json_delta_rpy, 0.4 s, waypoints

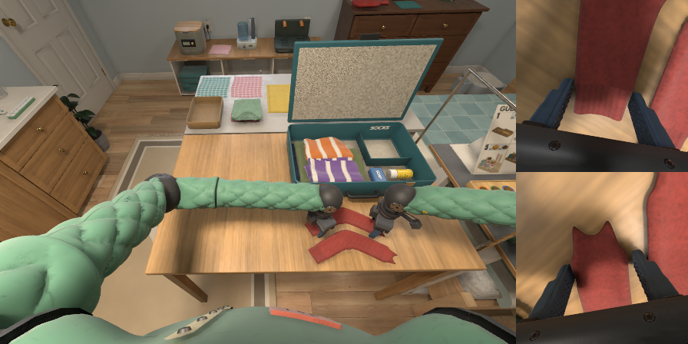R 485 -457 814, 0 0 -100, -90 44 0, 68. L 488 -234 813, 1 1 -100, -91 -41 -1, 65. Base. Head 0 52. Camera 126 -30 1621, 61 1 -79, 0 -100 -2

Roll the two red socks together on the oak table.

{"right": {"position": {"x": 0.5, "y": -0.6, "z": 0.0}, "rotation": {"roll": -0.2, "pitch": -0.1, "yaw": 0.0}, "grip": 0.55}, "left": {"position": {"x": 0.3, "y": -0.1, "z": 0.3}, "rotation": {"roll": -0.3, "pitch": 0.0, "yaw": 0.0}, "grip": 0.56}, "base": {"forward": 0.0, "left": -0.1, "turn_left": 0.0}}
